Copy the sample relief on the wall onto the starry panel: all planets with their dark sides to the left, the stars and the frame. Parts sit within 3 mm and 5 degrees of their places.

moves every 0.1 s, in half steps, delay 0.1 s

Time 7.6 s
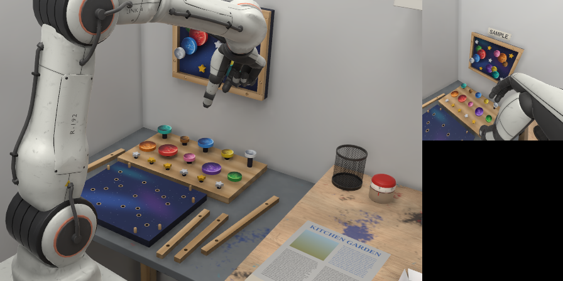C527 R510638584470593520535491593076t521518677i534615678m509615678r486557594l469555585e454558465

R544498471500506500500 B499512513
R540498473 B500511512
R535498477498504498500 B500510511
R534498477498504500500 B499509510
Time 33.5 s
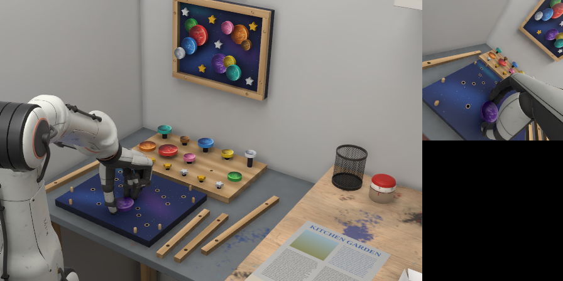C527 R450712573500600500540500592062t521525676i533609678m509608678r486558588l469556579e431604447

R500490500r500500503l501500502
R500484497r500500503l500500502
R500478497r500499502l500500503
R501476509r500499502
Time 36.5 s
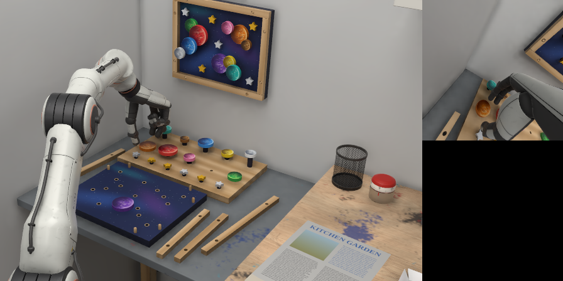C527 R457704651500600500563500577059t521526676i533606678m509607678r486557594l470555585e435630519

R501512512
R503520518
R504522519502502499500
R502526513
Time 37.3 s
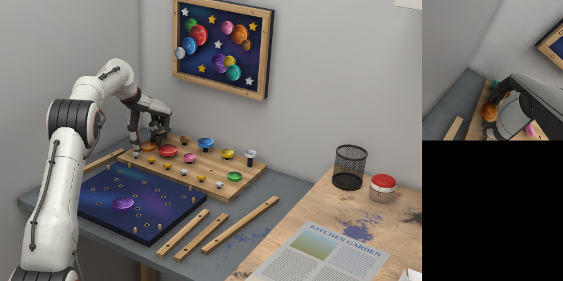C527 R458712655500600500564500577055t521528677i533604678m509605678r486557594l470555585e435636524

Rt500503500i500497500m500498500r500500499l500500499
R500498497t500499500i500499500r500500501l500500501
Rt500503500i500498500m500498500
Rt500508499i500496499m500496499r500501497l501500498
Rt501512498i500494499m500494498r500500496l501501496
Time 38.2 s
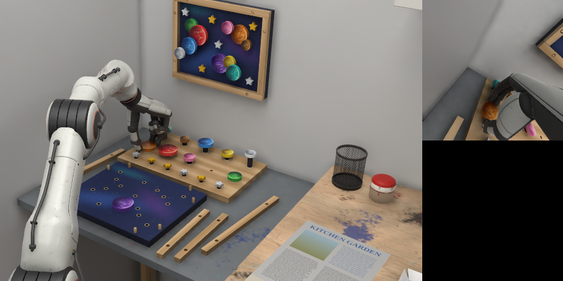C527 R457713655500600500564500577046t522533676i534600678m509601677r486557588l470557579e435636524

Rr499501496l500501497
hold
R500494497r499501496l500501497
R500488497
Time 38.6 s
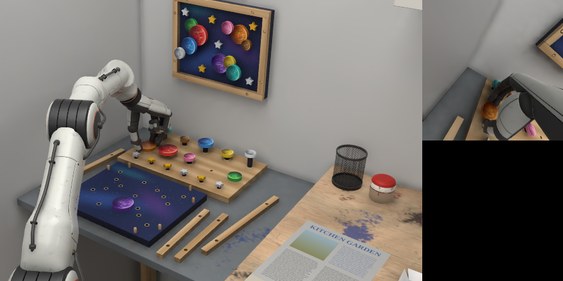C527 R458713655500600500564500577046t522533676i533600678m509601678r486558584l470558576e435636524

R500480497r500501497l500501497
R500474497
R502474499r500502498
R502474496500498500500
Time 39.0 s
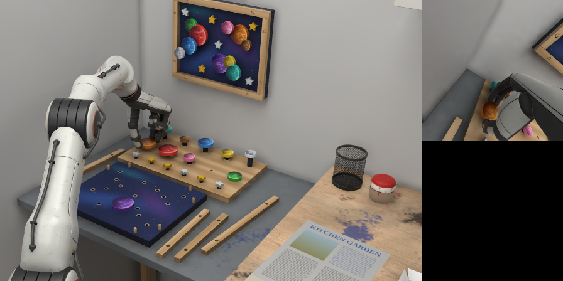C527 R457709655500600500564500577046t522533676i533600678m509601678r486559580l469559573e435635523

R505472479500494500500
R511468460500490500500
R518466436501480502500
R523468415500472503500
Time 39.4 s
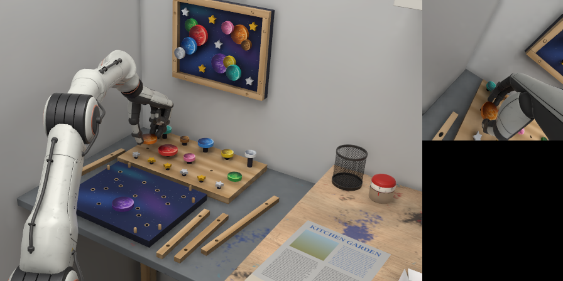C527 R459703650501600500559499581046t522533676i533600678m509601678r486560580l469559572e436630519

R525474404498468501500
R525486401498466501500
R525494401498466501500
R526496403500466503500
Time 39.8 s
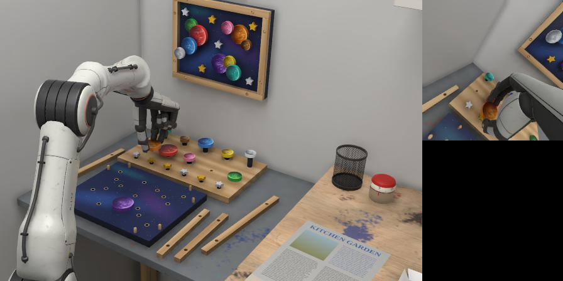C527 R465699630501600501538499593046t522533676i533600678m509601678r486560580l469559572e439616499

R526498403498466504500
R527500404497466502500
R525504408497466502500
R522510410497468502500
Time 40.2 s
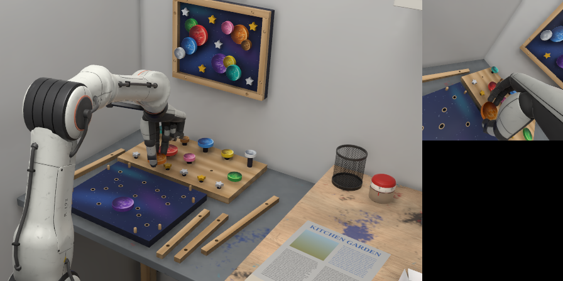C527 R470699610501600501513499599046t522533676i533600678m509601678r486560580l469559572e440608482

R521516416498472504500
R520522424500478503500
R518526436498482501500
R513526446497486502500
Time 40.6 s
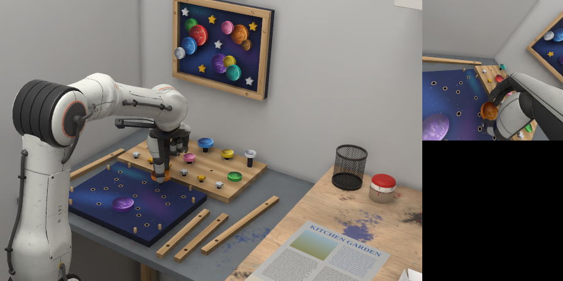C527 R475704591501600502492498600046t522533676i533600678m509601678r486560580l469559572e439606471

R509520464497492502500
R505514479498496501500
R503506490
R501502494
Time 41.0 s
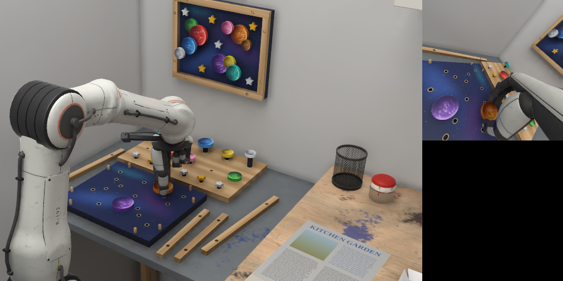C527 R477707586500600501488499599046t522533676i533600678m509601678r486560580l469559572e439605469

R500500497497500500500
hold
hold
hold
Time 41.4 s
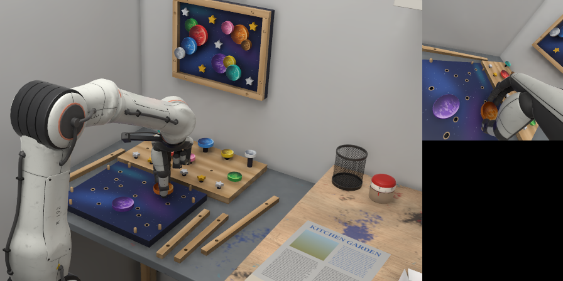C527 R477708586500600500488500599046t522533676i533600678m509601678r486560580l469559572e439605470

R500500497
R500502497
R500504497
R502506499
R502506499
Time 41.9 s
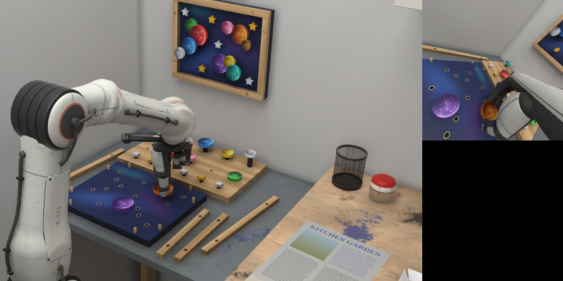C527 R477708586500600500488500599046t522533676i533600678m509601678r486560580l469559572e439605470

R499504498
R499502498
R499504498
R500506497
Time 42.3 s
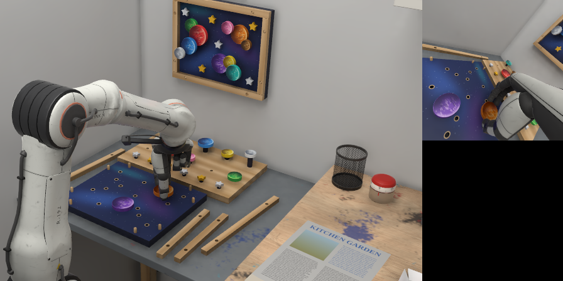C527 R477710586500600500488500599046t522533676i533600678m509601678r486560580l469559572e440606470

R500506497
R500506497
R499508498
R499508498
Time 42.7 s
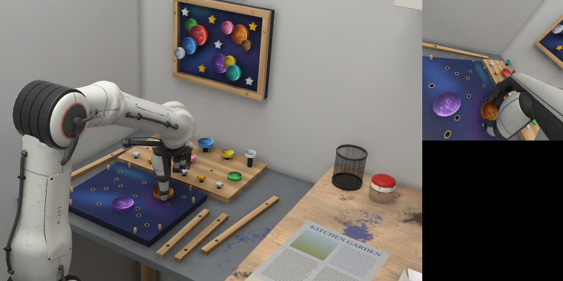C527 R477711586500600500488500599046t522533676i533600678m509601678r486560580l469559572e440606471

R499506498
hold
hold
Rt500509499i500496500m500496499r500501500
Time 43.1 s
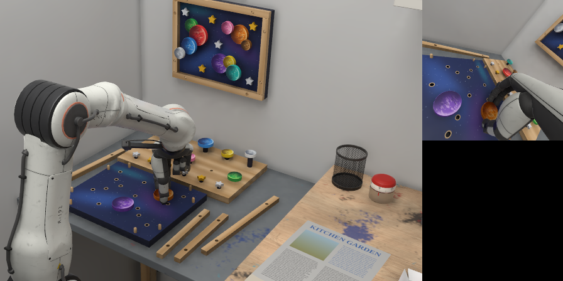C527 R477713586500600500488500599046t521533677i533600678m509601678r486560580l469559572e440606471

Rt500503500i500499500m500499500
Rt500499500i500501500m500501500r500499500
R502498499t500499500i500502500m500501500r500499500
Rt500498500i500502500m500502500
Rt500498500i500502500m500502500
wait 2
R499498498t500498500i500502500m500501500
Rt500498500i500503500m500502500
Ri500502500
Rt500499500r500499502l500499502
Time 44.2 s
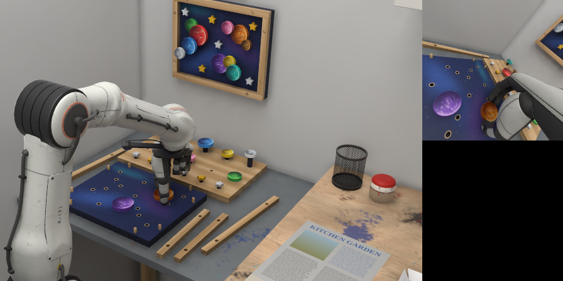C527 R477713586500600500488500599056t521528677i534605678m509605678r486560580l469559572e440606471

Rm500501500
R500494497r500500502
R500486497t500499500r500499503l500500503
R502478499i500501500l500500505
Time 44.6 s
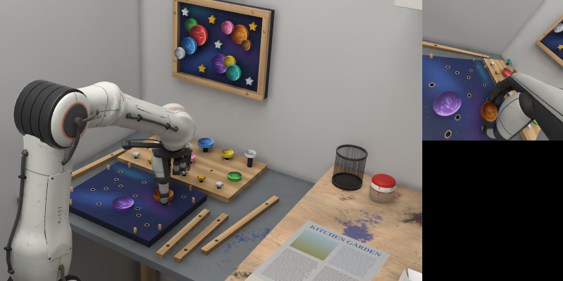C527 R477711586500600500488500599057t521527677i534605678m509606678r486559583l469558575e440606471

R503476500r500499508
R521478509500504500500l502497505
R546480519501508502500t500503500i500497500m500497500r499500508l502497506
R572480532500518500500t500505500i500495500m500495500
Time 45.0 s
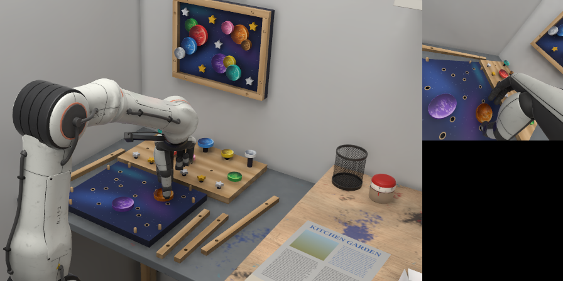C527 R480707587500600500490500599058t521527677i534606678m509606678r486557590l469556581e440606471

R585478540500528500500i500495500m500495500
R577482536500534500500t500503500i500499500m500499500
R564488528502538499500t500501500i500499500m500499500
R550492521502538496500t500502500i500498500m500498500
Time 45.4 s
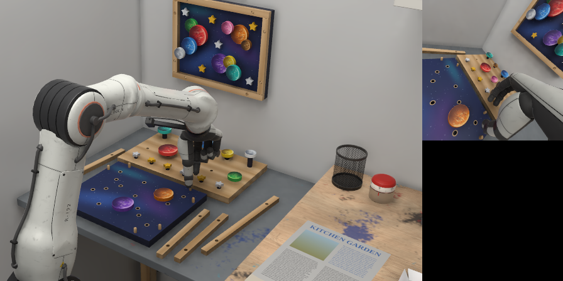C527 R496704595499600499511501599049t521532677i534602678m509602678r486557594l470555584e446608478

R540496518502538496500t501507499i500495499m500495499r500500496l500501497
R537498518500538497500t501500500i500499500m500499500r501500500l500501500
R537498518500538497500t500498500i500501500m500501500r500500501l500500501
R537498518499538496500
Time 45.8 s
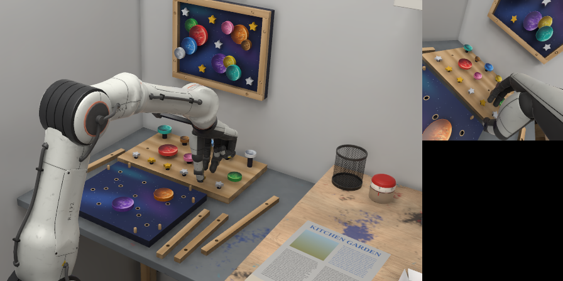C527 R507703600498600500542501591044t522534676i534599678m509599678r486557593l470556584e448610483

R537498518499538496500
R541500520500536497500
R547502521500532497500
R548504522500528497500
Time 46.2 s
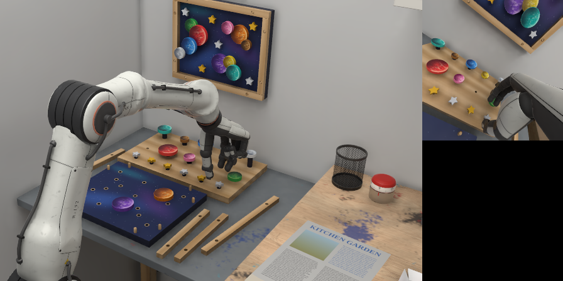C527 R516704605498600500564501576047t522532676i534600678m509600678r486557594l469555585e451613489

R547506521500524497500
R539506516500516497500
R525504511500508497500
R511500505
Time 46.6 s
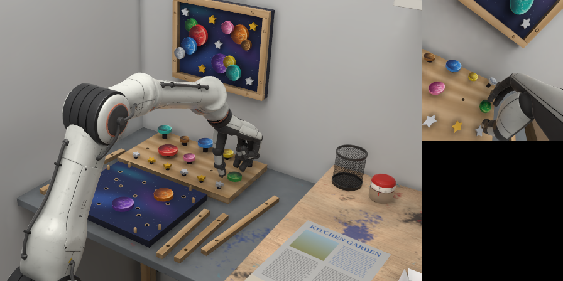C527 R524705608498600500573501568047t522532676i534600678m509600678r486557594l469555585e454616494

hold
hold
hold
R500500497
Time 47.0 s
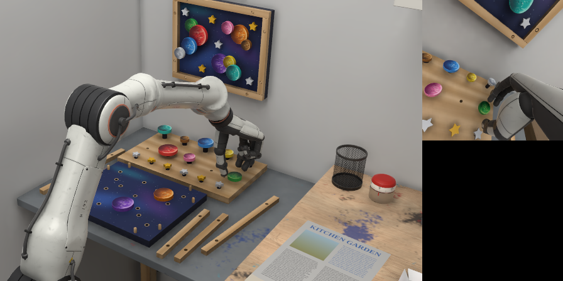C527 R525705609499600500574500568047t522532676i534600678m509600678r486557594l469555585e454617495

hold
R501502504
R504510517
R508520521
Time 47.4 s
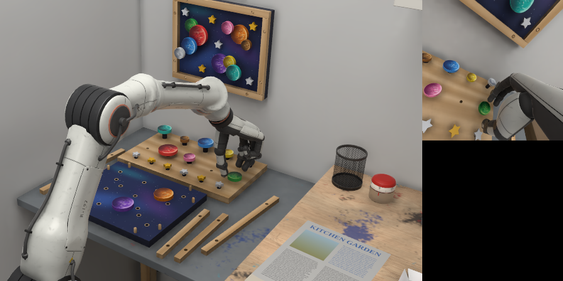C527 R525706610499600500574500568047t522532676i534600678m509600678r486557594l469555585e454617495

R507526517
R503526510t500504500i500496500m500496500
R501520504i500499500m500498500r500500499l501500499
R500514500t500501500i500499500r501500500l501500500
